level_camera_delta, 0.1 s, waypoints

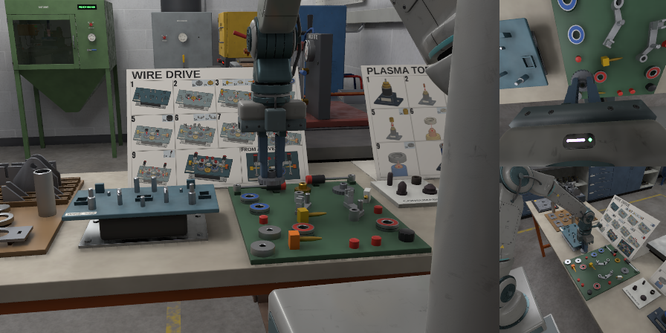R 36 240 847, 0 100 -1, 99 0 14, 15. Base. Camera 358, 0 27 96, 100 1 0

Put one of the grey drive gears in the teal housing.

R433490495500500500493 B500500500
